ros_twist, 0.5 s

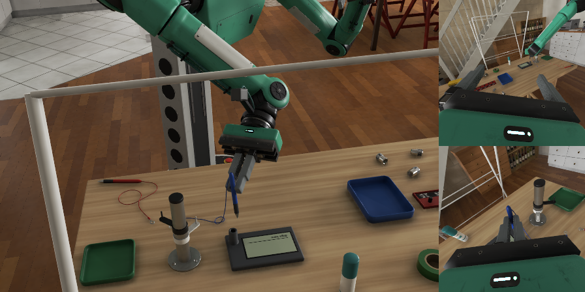R 569 -625 141, 21 -87 -43, -98 -21 -7, 8. L 534 20 329, 30 -95 -7, -91 -27 -30, 110. Camera 962 -1149 642, -53 66 -53, 80 60 -5

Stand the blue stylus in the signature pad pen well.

right_twist: {linear: {x: 0.005, y: -0.003, z: -0.018}, angular: {x: -0.12, y: 0.08, z: 0.00}}
right_gripper: {position: 0.000}
left_twist: {linear: {x: 0.000, y: 0.000, z: 0.000}, angular: {x: 0.00, y: 0.00, z: 0.00}}
left_gripper: {position: 0.110}
